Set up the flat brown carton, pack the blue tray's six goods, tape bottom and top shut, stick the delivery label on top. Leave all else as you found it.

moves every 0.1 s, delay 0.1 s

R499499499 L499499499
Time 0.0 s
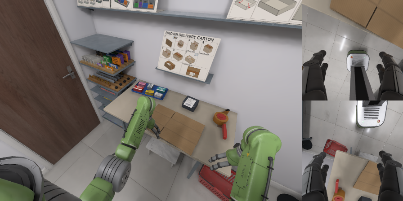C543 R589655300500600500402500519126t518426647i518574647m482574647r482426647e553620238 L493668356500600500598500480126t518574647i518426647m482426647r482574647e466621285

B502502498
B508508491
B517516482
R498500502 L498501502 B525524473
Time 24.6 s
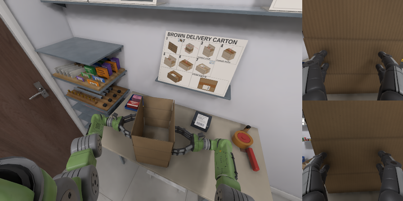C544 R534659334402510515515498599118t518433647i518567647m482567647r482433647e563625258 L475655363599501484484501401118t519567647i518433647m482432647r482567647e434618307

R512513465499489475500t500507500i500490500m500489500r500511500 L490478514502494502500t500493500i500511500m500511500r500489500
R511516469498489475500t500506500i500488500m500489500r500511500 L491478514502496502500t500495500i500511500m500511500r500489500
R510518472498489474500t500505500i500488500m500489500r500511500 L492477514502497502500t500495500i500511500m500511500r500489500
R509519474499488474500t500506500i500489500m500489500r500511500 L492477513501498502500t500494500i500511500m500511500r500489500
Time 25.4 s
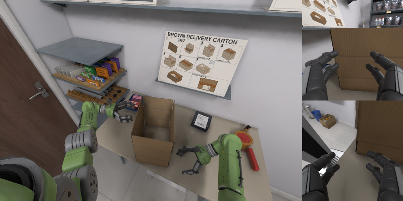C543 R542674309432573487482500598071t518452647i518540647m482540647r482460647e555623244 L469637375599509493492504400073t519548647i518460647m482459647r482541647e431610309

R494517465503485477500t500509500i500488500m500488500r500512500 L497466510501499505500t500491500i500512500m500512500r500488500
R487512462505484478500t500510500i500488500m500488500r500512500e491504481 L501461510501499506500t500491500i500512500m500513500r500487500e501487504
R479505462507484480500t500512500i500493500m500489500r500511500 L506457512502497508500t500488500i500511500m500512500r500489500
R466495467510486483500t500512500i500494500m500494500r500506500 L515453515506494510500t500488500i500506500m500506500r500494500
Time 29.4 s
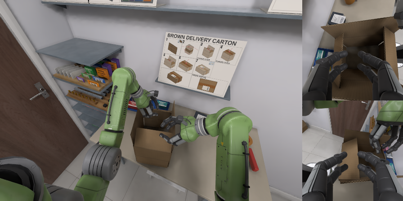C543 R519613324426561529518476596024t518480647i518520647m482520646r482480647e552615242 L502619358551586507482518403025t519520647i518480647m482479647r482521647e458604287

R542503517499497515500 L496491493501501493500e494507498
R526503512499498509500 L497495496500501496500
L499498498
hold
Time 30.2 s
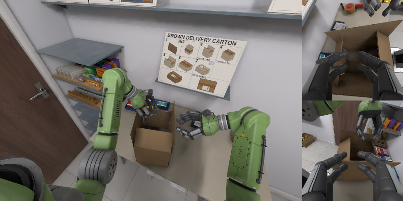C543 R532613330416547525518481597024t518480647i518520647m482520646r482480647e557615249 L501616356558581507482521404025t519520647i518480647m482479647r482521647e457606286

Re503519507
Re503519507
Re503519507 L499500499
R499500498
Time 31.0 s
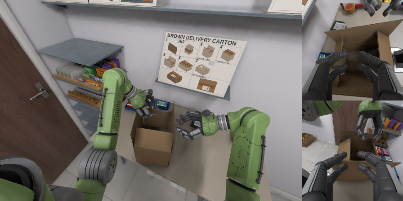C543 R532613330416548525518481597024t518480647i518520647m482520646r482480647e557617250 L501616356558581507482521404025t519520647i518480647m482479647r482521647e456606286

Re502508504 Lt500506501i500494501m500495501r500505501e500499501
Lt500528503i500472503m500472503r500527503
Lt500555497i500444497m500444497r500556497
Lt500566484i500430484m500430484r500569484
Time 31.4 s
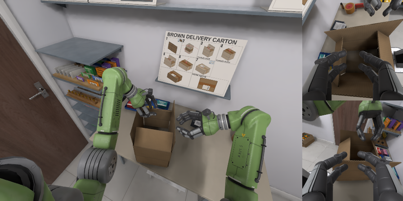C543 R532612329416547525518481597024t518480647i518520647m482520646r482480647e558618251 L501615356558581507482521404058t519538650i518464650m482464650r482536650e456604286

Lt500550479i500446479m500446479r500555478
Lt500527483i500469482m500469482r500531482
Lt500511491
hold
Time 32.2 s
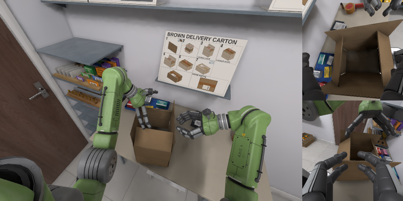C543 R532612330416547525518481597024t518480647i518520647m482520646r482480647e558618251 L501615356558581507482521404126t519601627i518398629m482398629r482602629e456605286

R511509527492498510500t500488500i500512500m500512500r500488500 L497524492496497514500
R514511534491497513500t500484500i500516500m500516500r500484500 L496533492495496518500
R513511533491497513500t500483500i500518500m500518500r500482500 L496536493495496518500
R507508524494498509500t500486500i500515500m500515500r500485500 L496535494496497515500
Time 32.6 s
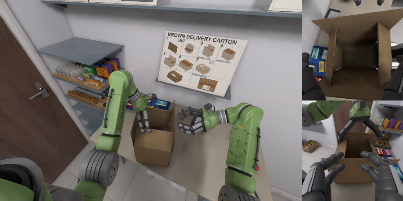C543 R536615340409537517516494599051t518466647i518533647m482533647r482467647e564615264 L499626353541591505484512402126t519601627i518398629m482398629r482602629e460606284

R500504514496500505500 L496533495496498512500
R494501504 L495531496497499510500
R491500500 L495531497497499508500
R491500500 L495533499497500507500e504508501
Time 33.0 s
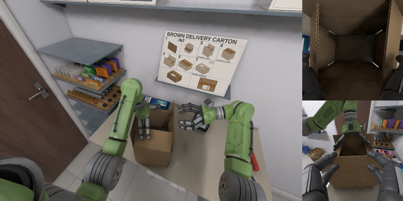C543 R536617346406531514515500599074t518455647i518545647m482545647r482455647e564614267 L497640352525597501485504401126t519601627i518398629m482396628r482604627e461610283

R491499502e499498501 L496533500497500507500r500497502e503509502
R488500503 L498525501m500502502r500496503
R484501503500500501500 L499516500m500503502r500496503
R481501503 L499510500r500496503
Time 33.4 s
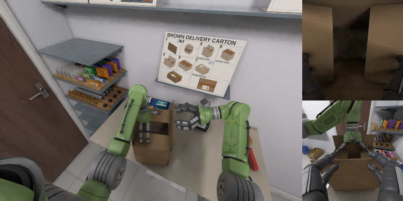C543 R531618347406531514515500599074t518455647i518545647m482545647r482455647e563615268 L495649353516599497485499401126t519601627i518398629m482396627r482605627e463611285

R480503502500500500500 L498509499m500503502r500495504
R480505502 Lr500494505
R481507502 L499508498r500493506
R481509503 L500508498r500492506
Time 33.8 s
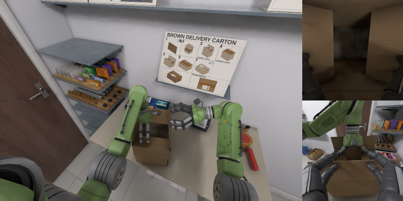C543 R524619348406531514514500599074t518455647i518545647m482545647r482455646e560617268 L495650353516599497485499401126t519601627i518398629m482397628r482606626e463612285

R482512503 Lm500503502r500491506
R481516505 Lr500491507
R481521508 Lr500491507
R484523514 Lr500492506
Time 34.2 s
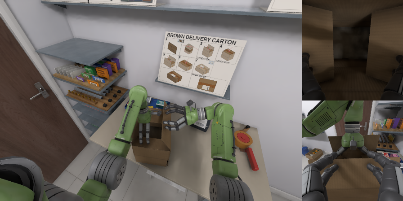C543 R517624350406531513514501599074t518455647i518545647m482545646r482453646e558619269 L495650353516599497485499401126t519601627i518398629m482397628r482604628e463612285

R489523520
R494522524r500505500 Lr500491506
R498521526 Lm500503502
R501521526m500503500r500505500 Lr500491506
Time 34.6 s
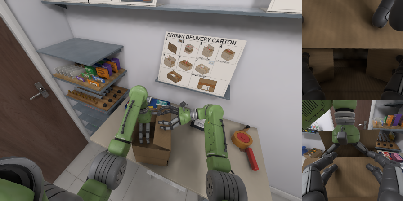C543 R514632358406531513514500599074t518455647i518545647m482543646r482452646e558619276 L495650353516599497485499401126t519601627i518398629m482397628r482602628e463612285

R502520524m500504501r500505501
R501515515m500505501
Rr500504500 L500507498r500496503
Rm500506500r500503500 Lr500497502
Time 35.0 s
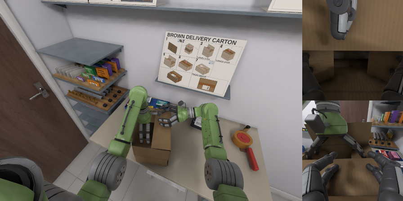C543 R515638366406530514514500599074t518455647i518545647m482543647r482454647e559618282 L495650353516599498485500401126t519601627i518398629m482398629r482599631e463612284

Lr500498502
Rr500503500 Lr500499501
hold
Lr500500501
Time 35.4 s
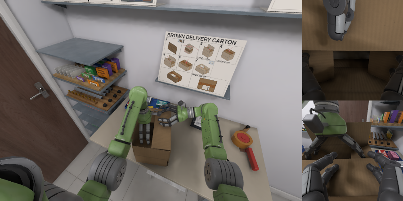C543 R515638366406531514515500599074t518455647i518545647m482545647r482455647e559618282 L495650353516599498485501401126t519601627i518398629m482398629r482599631e463613285

Rm500505500 Lt500499500i500501500m500503502r500497501
R500504500 L500492498502500499500t500494505i500507504m500508505r500492504
R500505500r500502500 L500472498505500500500t500488510i500512508m500513509r500488507
R500506499m500506499 L500455498507500497500t500488510i500513508m500513508r500487508
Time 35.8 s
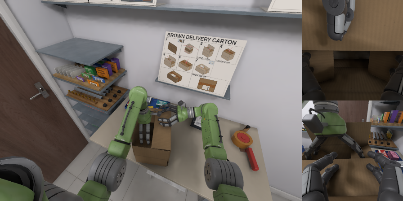C543 R515638366406530514515500599074t518455647i518545647m482544647r482455647e559618282 L495647353516599500485503401126t519598630i518404632m482402631r482595633e463611283

L500449499507501493500t500487510i500512508m500512508r500488509e496483496
R500508499e500501499 L499452500506502488500t500488508i500510507m500509506r500488508e493491500
Rr500502500 L498461501504502484500t500489507i500512507m500511507r500489507e490496502
Rm500505500e500501499 L497469501503503482500t500490505i500512506m500513507r500487505e488498502
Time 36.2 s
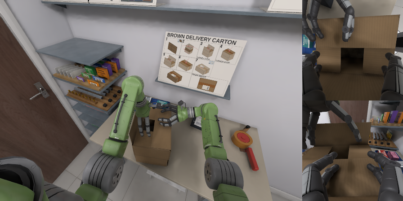C543 R515637366406530514515500599074t518455647i518545647m482546646r482455646e559617282 L496628353528596509484514402126t519581642i518417641m482416641r482581643e460606283

Re500501499 L497472501502503481500t500492503i500512504m500513505r500488503e487500502
Re500500499 L496474501501503481500t500493502i500510502m500512503r500490501e487501504
L494475502501502481500t500495501i500510501m500510501r500489500
Re500501499 L486479505499501481500t500496500i500513500m500512500r500488500e484501506
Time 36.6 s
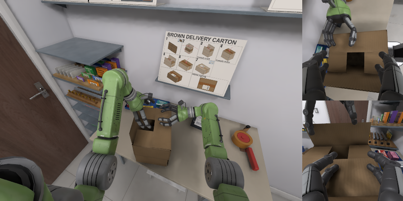C543 R515637367406530514515500599074t518455647i518545647m482546646r482455646e559616282 L495616353553585510485521403123t519571647i518432647m482431647r482566647e455606284

Re500501499 L477484507496499482500t500494500i500512500m500511500r500488500e482502509
Rr500502501 L469490510493498483500t500490500i500511500m500511500r500488500e480501511
L464496513492496483500t500490500i500512500m500511500r500489500
L465502513492496483500t500491500i500510500m500511500r500495500
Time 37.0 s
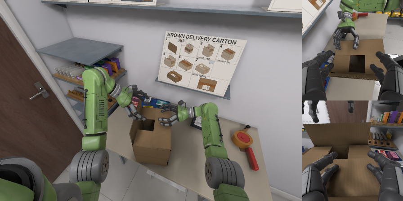C543 R515637367406530514515500599074t518455647i518545647m482545646r482455646e559616282 L486609356572569506492517402099t519561647i518446647m482445647r482552647e447606288

Rm500505501 L469507511492496484500t500492500i500505500m500504500r500496500
L475511509493497483500t500491500i500503500m500504500
L481515508494497483500i500501500m500500499r500499500
L489517505495497483500t500496500i500513499m500513499r500488499
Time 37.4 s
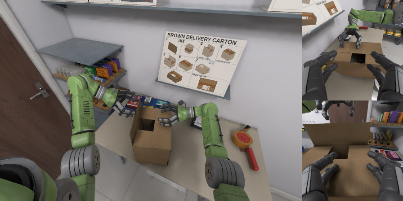C543 R515637366406530514515500599074t518455647i518545647m482545647r482454647e559616282 L474612361587550504500507400081t519550647i518453647m482453647r482547647e440608290

Rm500506500 L498517503495497483500t500500499i500501500m500501500r500499500
L510514499496498487500t500499499i500501500m500502500r500498500
L519508496498499493500t500498499i500495500m500496500r500505500
L524505495t500497500i500497500r500503500
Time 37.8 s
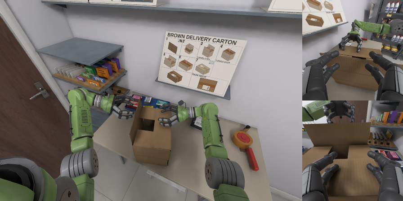C543 R515637366406530514515500599074t518455647i518545647m482545647r482454647e559616282 L475617361595532504504500400074t519548646i518457647m482457646r482543647e440614287

L524504495m500498500
L523507496500502500500r500504500
L522509496500503500500
L521513494500504500500r500506501
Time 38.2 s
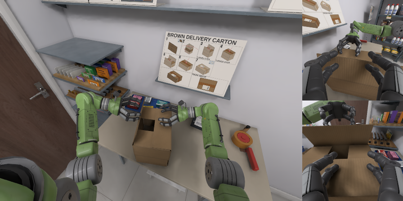C543 R515637367406530514515500599074t518455647i518545647m482546647r482455647e559616282 L484619359595531502502500400074t519545646i518455647m482455646r482541646e443617286

R498508499 L521518489500506500500r500508501
L519523484500507500500r500509501
L516527480500507500500r500510501
L511528476500507500500r500510501
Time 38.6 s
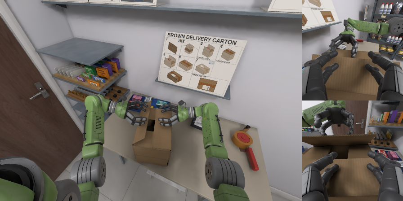C543 R515637366406530514515500599074t518455647i518545647m482546647r482454647e559616282 L491626354595531494494500400074t519545646i518455647m482455646r482542646e446620283

L507528474500507500500r500510501
L506522474500505499500
L508512475
L512505477500501497500
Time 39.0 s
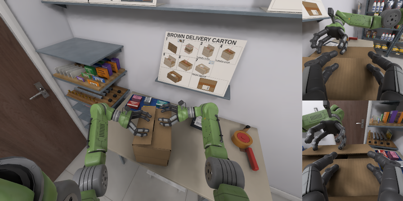C543 R515637366406530514515500599074t518455647i518545647m482546647r482455647e559616282 L495635344595530487486500401074t519545646i518455647m482454646r482548647e448623276

L515503479500501496500
Rm500505499 L518502483500501496500r500502499
L520502488500500496500r500500499
L516506493499500496500
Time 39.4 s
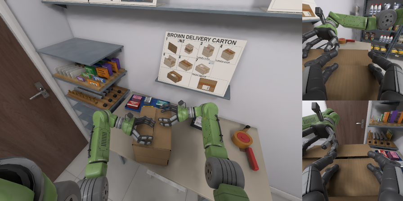C543 R515637367406530514515500599074t518455647i518545647m482546647r482455647e559616283 L501635336596525486485500401074t519545646i518455647m482454646r482551647e450626269

Rm500504500 L508512497r500498500
L502513499r500497500
L500508500r500497500
Rr500501500 Lr500496500
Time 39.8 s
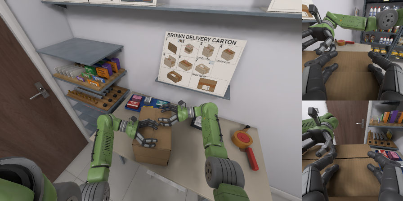C543 R515638367406530514515500599074t518455647i518545647m482547646r482455647e559616283 L504638335597522486486500401074t519545646i518455647m482454646r482550646e450627268

Rm500503500 Lr500495500
Rr500502500 Lm500501501r500494501
R512500499502500497500t500506500i500494500m500494500r500507500
R531488497505499494500t500512500i500489500m500488500r500512500 Lr500493501
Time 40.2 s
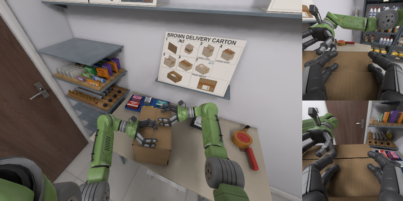C543 R516637366406531514515499599072t518456647i518544647m482547646r482457646e560616282 L504638335597522486486500401074t519545646i518455647m482454647r482549647e451627268

R550482495510497489500t500512500i500488500r500512500 Lm500501500r500492500
R562485494514495485500t500506500i500490500m500488500r500505500 Lr500491500
R566498493516494482500t500505500i500495500m500495500r500505500 Lr500490500
R567511493517493481500i500497500m500495500 Lr500489500
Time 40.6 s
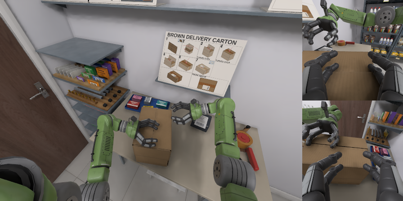C543 R539633364413546516507480598049t518467647i518532647m482533646r482467646e568611281 L504638335597521486486500401074t519545646i518455647m482455647r482549647e450627267

R565521492516491480500t500503499i500496499r500504499 Lr500489500
R563526491515490480500t500508498i500488497m500489498r500511498 Lr500488500
R562528490514489480500t500502500i500497500m500498500r500502500
R562528489513488480500t500499501i500503501r500498501 Lr500489500
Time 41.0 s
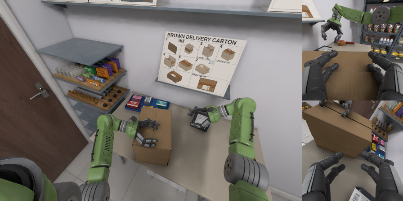C543 R566644360426564518486460590034t518474646i518524645m482526645r482475645e576611281 L504638335597521486486500401074t519545646i518455647m482455647r482547647e450627267

R562526488512487479500t500496501m500504501 Lr500489500
R562525486511486479500
R563523484509485479500
R562520483508484479500
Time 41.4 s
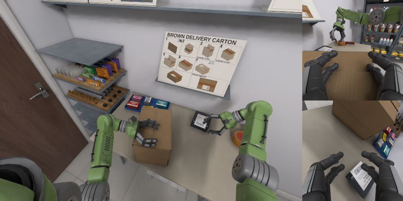C543 R591655354443580516457454578044t518470647i518530647m482530646r482470647e584612281 L504638335597522486486500401074t519545646i518455647m482455647r482546647e450627267

R562516483507483479500 Lr500490499
R562514481505483479500 Lm500499500
R562511479503482479500
R562510476502481479500 Lr500491500
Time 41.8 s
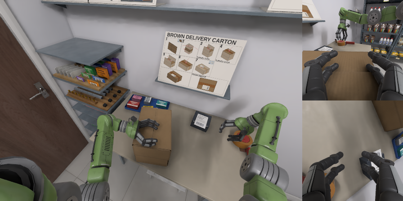C543 R617661346463592511429465560044t518470647i518530647m482530646r482470647e591612281 L504638335597522486486500401074t519545646i518455647m482455647r482544646e450627267

R562509474501481480500
R562510472499481481500 Lr500492500
R558516472498481481500
R553525472497481480500 Lr500493500
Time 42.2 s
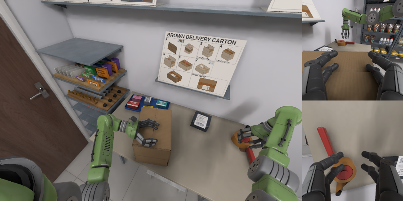C543 R643667335486599504409486538044t518470647i518530647m482530646r482470647e597613279 L504638335597522486486500401074t519545646i518455647m482454647r482544646e450627267

R538523478497485484500
R518512489
Lr500494501
hold
